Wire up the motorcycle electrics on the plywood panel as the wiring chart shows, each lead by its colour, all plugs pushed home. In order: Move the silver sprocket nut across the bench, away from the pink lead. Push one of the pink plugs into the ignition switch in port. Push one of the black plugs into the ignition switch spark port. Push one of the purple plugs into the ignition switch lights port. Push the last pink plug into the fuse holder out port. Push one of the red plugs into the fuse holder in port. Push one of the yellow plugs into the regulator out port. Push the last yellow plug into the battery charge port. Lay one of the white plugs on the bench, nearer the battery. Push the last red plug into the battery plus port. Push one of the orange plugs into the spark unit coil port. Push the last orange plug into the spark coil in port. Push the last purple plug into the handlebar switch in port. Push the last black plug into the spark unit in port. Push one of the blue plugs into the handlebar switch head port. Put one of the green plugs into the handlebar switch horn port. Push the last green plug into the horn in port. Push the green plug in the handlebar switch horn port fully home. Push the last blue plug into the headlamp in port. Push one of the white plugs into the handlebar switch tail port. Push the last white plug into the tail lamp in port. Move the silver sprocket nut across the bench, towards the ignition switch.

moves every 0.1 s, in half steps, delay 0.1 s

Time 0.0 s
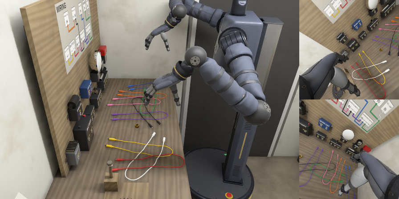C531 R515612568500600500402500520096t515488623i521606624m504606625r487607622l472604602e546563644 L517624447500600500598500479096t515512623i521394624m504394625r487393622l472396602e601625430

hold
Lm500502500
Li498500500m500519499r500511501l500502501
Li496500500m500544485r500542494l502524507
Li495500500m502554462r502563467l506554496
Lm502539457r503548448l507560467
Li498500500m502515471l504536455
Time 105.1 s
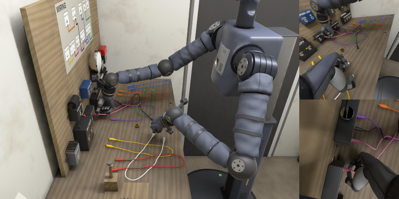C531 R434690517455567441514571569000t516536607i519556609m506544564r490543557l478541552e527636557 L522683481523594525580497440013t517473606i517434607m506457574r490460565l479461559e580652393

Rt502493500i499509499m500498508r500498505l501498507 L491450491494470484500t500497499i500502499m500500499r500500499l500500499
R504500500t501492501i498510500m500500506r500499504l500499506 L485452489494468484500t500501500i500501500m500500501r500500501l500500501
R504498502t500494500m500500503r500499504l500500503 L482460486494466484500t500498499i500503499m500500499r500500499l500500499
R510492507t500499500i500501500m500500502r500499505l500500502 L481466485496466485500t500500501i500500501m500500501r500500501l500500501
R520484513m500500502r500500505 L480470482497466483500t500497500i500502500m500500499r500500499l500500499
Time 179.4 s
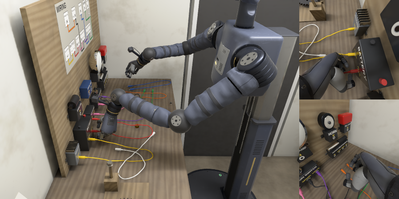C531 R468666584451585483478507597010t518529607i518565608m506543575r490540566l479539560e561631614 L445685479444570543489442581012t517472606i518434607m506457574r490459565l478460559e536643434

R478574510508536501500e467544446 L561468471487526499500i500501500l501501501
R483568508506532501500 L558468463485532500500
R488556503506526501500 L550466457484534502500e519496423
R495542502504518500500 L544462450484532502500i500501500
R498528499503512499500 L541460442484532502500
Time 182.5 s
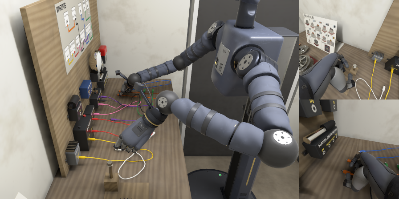C531 R458697590449586506511500599010t518529607i518565608m506543575r490540566l479539560e552644595 L483641408473584546568483571011t518471606i518435608m506457574r490460566l479461560e582605360

R501518498
R500514500
R500510500
hold
hold
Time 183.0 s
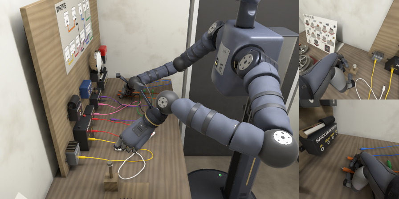C531 R458700590449586506511500599010t518529606i518565608m506543575r490540566l479539560e552645593 L484641408473584546568483571011t518471606i518435608m506457574r490460566l479461560e582605360

Rt499504500i500496500
Ri500495500
hold
Rt500502500i501495500
Rt500502500i501495500
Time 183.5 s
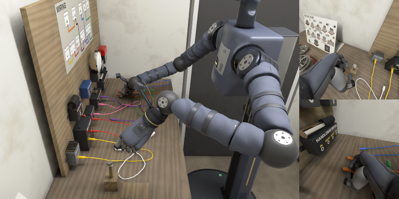C531 R458700590449586506511500599004t518533606i518560608m506543575r490540566l479539560e552645593 L484641408473584546568483571011t518471606i518435608m506457574r490460566l479461560e582605360

Rt500502500i501495500
Rt500499500i499500500
Rt500504498i501496498m500500499r500500499l500500499
Rt500509496i501492496m500500497r500500497l501500497
Rt501512494i502489494
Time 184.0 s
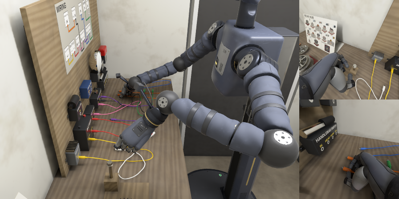C531 R458701590449586506511500599000t518535606i519556607m506543573r490540565l479539559e552645593 L484641408473584546568483571011t518471606i518435608m506457574r490460566l479461560e582605360

Rt500507497i501492497m500500497r500500497l501501497
Rt501509496i502491496m500500497r500500497
Rt500507496i501492496m500500497r500500497l500500498
Rt501509496i502491495m500500497r500500497l500500498
Rt500507497i501493496m500500497r500500497l500500498
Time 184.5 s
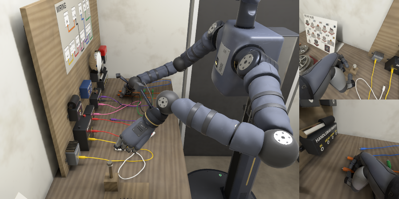C531 R458701590449586506511500599000t518535606i519556608m506543568r490540560l479539555e552645593 L484641408473584546568483571011t518471606i518435608m506457574r490460566l479461560e582605360

R500496500t501509496i502492495m500500497l500501498e496494505
R500490500t501508497i501493496m500500497r500501498l500501498
R499482502t501506497i501494497m500500497l500501498
R500476500t501505498i500495498m500501498r500501498
R498472499r499501499l500501499
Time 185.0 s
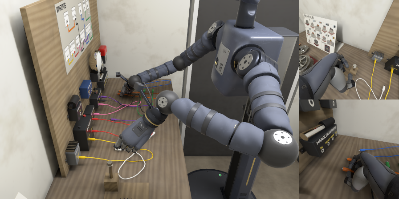C531 R458697590449586506511500599000t518535606i520556608m506544564r490541557l478541551e551643595 L484641408473584546568483571011t518471606i518435608m506457574r490460566l479461560e582605360

R500472500i500495497m500501499r499501499
R500482500m500501499r500502499
hold
hold
R499474502496500500500
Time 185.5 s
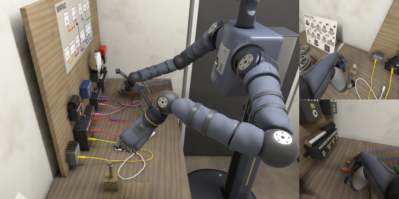C531 R458693590449586506511500599001t518535606i519556608m506545562r490543556l478542551e551642596 L484641408473584546568483571011t518471606i518435608m506457574r490460566l479461560e582605360

R500446504491500500500
R502422516486500502500e507470538
R504408526481498503500e509462548
R503400528477498503500t500506497i501494497e510460546
R503398523475498502500t501507496i502493496e507464538
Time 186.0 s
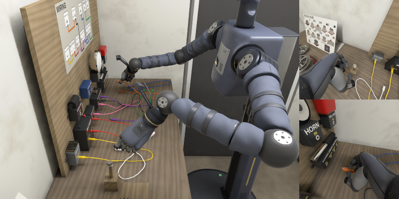C531 R458672594447585493511515598001t518535606i519556608m506545562r490543556l478542551e553635606 L484641409473584546568483571011t518471606i518435608m506457574r490460566l479461560e582605360

R501396518475498502500t501508496i502492496e499464530
R500396511475498502500t501509495i501491494e494464524
R498396505475498502500t501511495i501490494e488464517
R498398505473498501500t501507497i502493496e484466512
R497398503473498501500t501506497i501494497e479468508
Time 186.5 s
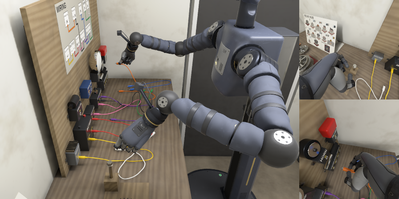C531 R458643596446580472509539592001t518535606i519556608m506545562r490543556l478542551e552625612 L484641408473584546568483571011t518471606i518435608m506457574r490460566l479461560e582605360

R497398501475498502500t500504498i500495498
R499398497478496501500
R498398495478496501500t501505498e474446508
R497398488479498502500i501495497e480424520 L500500500
R500400480482498501500e481420518
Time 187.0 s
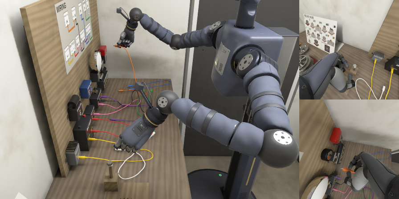C531 R457614594446571454506558582001t518535606i519556608m506545562r490543556l478542551e545612614 L483641408473584546568483571011t518471606i518435608m506457574r490460566l479461560e582605360

R501408463485498500500e479426508
R501420444487498501500e479432502
R504450423488496501500e482452496
R509480407491496500500t501506497i501494497e485470493
R509508401494496499500t501505498i501495497e483488488
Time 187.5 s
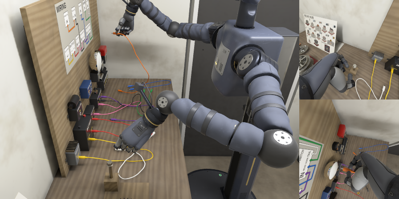C531 R459597576447565445504567575001t518535606i519556608m506545562r490543556l478542551e540596614 L484641408473584546568483571011t518471606i518435608m506457574r490460566l479461560e582605361

R508528403496496500500t501506497i501494496
R509542406t501505498i501495497
R510546408498498499500
R511550411501498498500
R511554411503496499500
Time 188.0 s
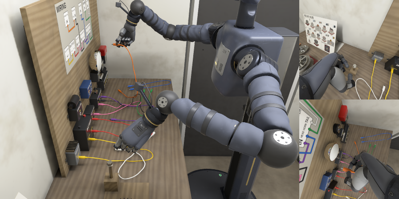C531 R462608550449564443503568574001t518534606i519556608m506545562r490543556l478542551e533602607 L483641409473584546568483571011t518471606i518435608m506457574r490460566l479461560e582605360

R512560415504496500500
R512564420507498499500e476524461
R513566422507498499500
R512568424507498499500
R511572426507498499500
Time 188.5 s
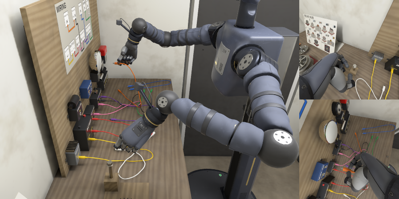C531 R465624530451568446502563577001t518534606i519556608m506545562r490543556l478542551e528608598 L483641408473584546568483571011t518471606i518435608m506457574r490460566l479461560e582605361

R506574428507498499500
R498576431507498499500
R486574434507498499500
R457564450504498500500
R431552467t500507497i501494497
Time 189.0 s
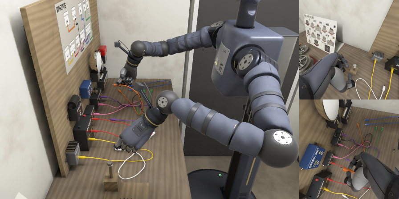C531 R462646510452572450501558582001t518534606i519556608m506545562r490543556l478542551e522618579 L484641408473584546568483571011t518471606i518435608m506457574r490460566l479461560e582605361

R426536484502500501500t501508496i502493496
R434518497t501509495i502492495
R446506502t501510495i501491495
R459502504t501511494i501489494
R472500503
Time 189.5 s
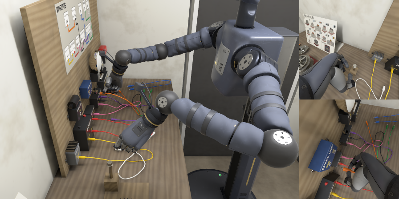C531 R446652507452572450501557582001t517535606i519556608m506545562r490543556l478542551e519617570 L483641409473584546568483571011t518471606i518435608m506457574r490460566l479461560e582605361

R481500503t501508496i501493496
Rt501505498i501496498
R497498501
Ri501495497
hold
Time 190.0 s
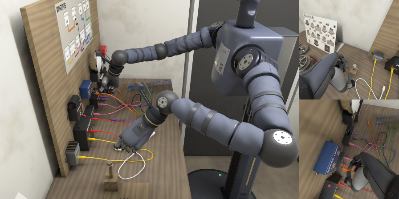C531 R443652508452572450501557582001t518535606i519556608m506545562r490543556l478542551e518617569 L483641408473584546568483571011t518471606i518435608m506457574r490460566l479461560e582605361

hold
R500500500
hold
hold
hold
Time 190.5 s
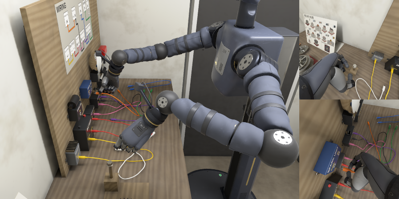C531 R443652508452572450501557582001t518535606i519556608m506545562r490543556l478542551e518617569 L484641408473584546568483571011t518471606i518435608m506457574r490460566l479461560e582605360

hold
R494500499499502497500
R485500500500504496500
R483500499500504496500
R483502499499504497500
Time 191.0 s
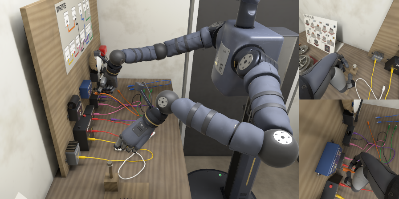C531 R441652508453573451503557582001t518535606i519556608m506545562r490543556l478542551e517616567 L484641408473584546568483571011t518471606i518435608m506457574r490460566l479461560e582605360

R485500500
R488500501500502500500
R490500502
R493498501
R494498499
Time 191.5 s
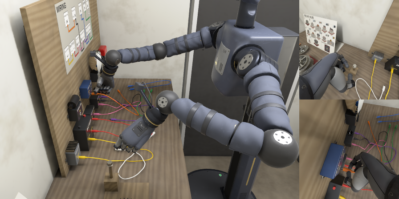C531 R437652508452573452506558582001t518535606i519556608m506545562r490543556l478542551e516614564 L484641408473584546568483571011t518471606i518435608m506457574r490460566l479461560e582605361

R494500499
R496500500
R496500500
R496500500t501506497i501494497
R496500500t501507496i501493496
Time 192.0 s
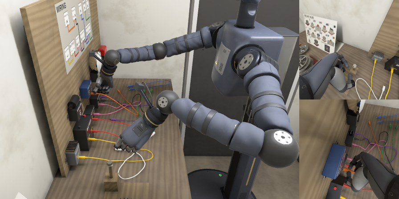C531 R436652508452573452505557582001t517535606i519556608m506545562r490543556l478542551e516614563 L484641409473584546568483571011t518471606i518435608m506457574r490460566l479461560e582605361

Rt501508496i501492496
Rt502509496i502491495
Rt502510495i502490494
Rt502511495i502489494
hold
hold
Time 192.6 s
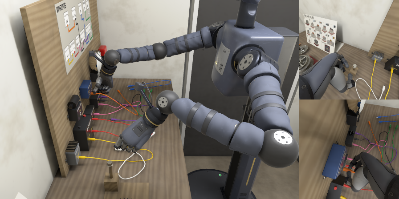C531 R436652507452573452505557582001t517535606i519556608m506545562r490543556l478542551e516614563 L484641409473584546568483571011t518471606i518435608m506457574r490460566l479461560e582605361

R493502501t502514493i503487492
R488502501t502514492i503486491
R488500501t503515492i503485491
R488500501
hold
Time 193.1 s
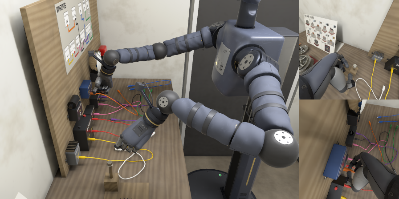C531 R435652508452573452506557582000t516536605i519556608m506545562r490543556l478542551e516614562 L484641408473584546568483571011t518471606i518435608m506457574r490460566l479461560e582605361

R493500501t502511494i502488493
Rt501504498i501496498
Rt500499500i499500500
Rt500497501i498502500
Rt501496502i499503500
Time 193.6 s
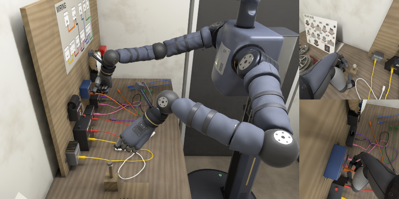C531 R435652508452573452505558582002t516534606i519558608m506545562r490543556l478542551e516613562 L484641409473584546568483571011t518471606i518435608m506457574r490460566l479461560e582605361

Rt500495501i499504499
Rt500499499m500500501
Rt501500499i500503500m500499505r500499502l500499501
R502500501i500502500m500499506r500498506l501498505
Rm500500506r500498504l500499504
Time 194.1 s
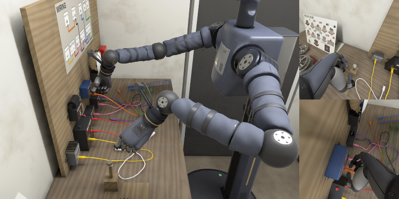C531 R434652508452573451505558582007t517531606i518563608m506544567r490542558l478540553e516613562 L484641408473584546568483571011t518471606i518435608m506457574r490460566l479461560e582605360

R504500500501498498500m500500506r500497504l500499503
R511500500500494500500m500499505r500498503l501498503e500496515
R515500500500490500500r500499503e504500521
R519500502500492500500m500500502l500500502
R520500500r500500502l500500501
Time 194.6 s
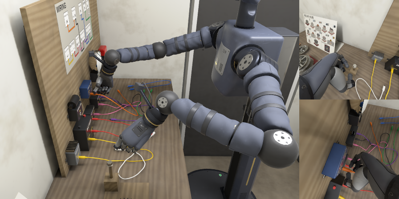C531 R438653507455574449501557582007t517531606i518563608m506543574r490539564l479538558e516614565 L484641409473584546568483571011t518471606i518435608m506457574r490460566l479461560e582605360

R513500501r500501501l500500501
Rr500501501l500500501
Rr500501501l500501501
Rt500504500i500496500
Ri500495500
Rt500504500i500495500
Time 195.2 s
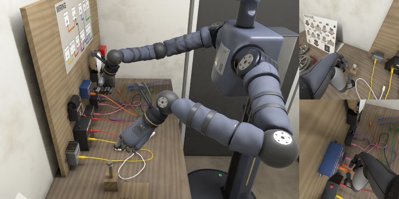C531 R439653508455574449501557582004t517533606i518561608m506544574r491540566l479539559e517615566 L483641408473584546568483571011t518471606i518435608m506457574r490460566l479461560e582605360

Ri500495500
Ri500495500
Rt500502500i500495500
Ri500495500
Rt500503500
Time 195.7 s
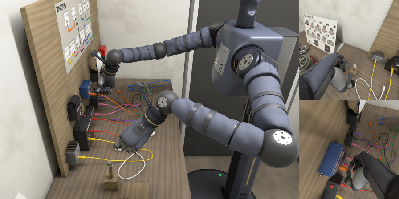C531 R439653508455574449501557582000t517536606i519555608m506544574r490540566l479539559e517614566 L484641408473584546568483571011t518471606i518435608m506457574r490460566l479461560e582605360

Rt500499500i500499499
Rt501505497i501494496m500500499r500500499l500500499
Rt502510493i503489492m500500497r500500497l501500497
Rt502515491i503486490
R498498499m500500497r500500497l501501497
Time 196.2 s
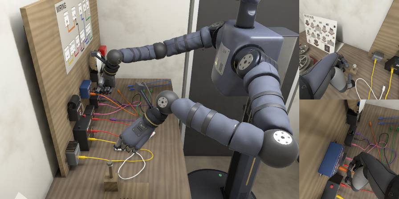C531 R439653508455574449501557582000t517537606i519553608m507544572r491540564l479539557e517615566 L484641408473584546568483571011t518471606i518435608m506457574r490460566l479461560e582605361

R496498500t502516491i503485490m500500497r500500497
R491498500m500500497l500500498
R487498501i503484489m500500497r499500497l500500498
R479496502
R477496503m500500497r500501497l500501498
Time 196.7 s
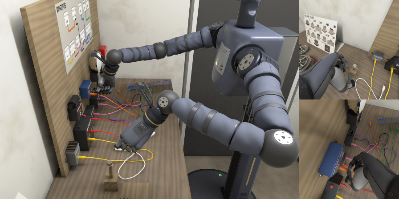C531 R439653508456574449501557582000t516537607i519553609m507544568r490540559l479540554e516614565 L484641409473584546568483571011t518471606i518435608m506457574r490460566l479461560e582605361

R472496503
R470498504m500500497r500501498l500501498
R473500501
hold
Rt503515491m500501499r500502499
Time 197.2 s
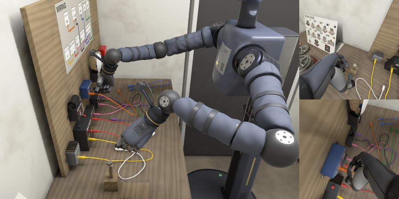C531 R438652508456574449501557582000t516537606i519554609m507544564r490541557l478541551e516613564 L485641409472584546568483571011t518471606i518435608m506457574r490460566l479461560e582605361

R480504500
R487504499
R493504497
R499504497
R499504497
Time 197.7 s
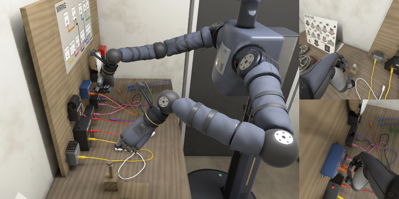C531 R438652508455574449501557582000t516537606i519553609m507545563r490543556l478541551e516614565 L484641409473584546568483571011t518471606i518435608m506457574r490460566l479461560e582605360

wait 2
Rt502512493i502488492
Rt501504498i501495498
Rt500499500i500501500
Rt500498500i500502500
Rt499496500i499504500
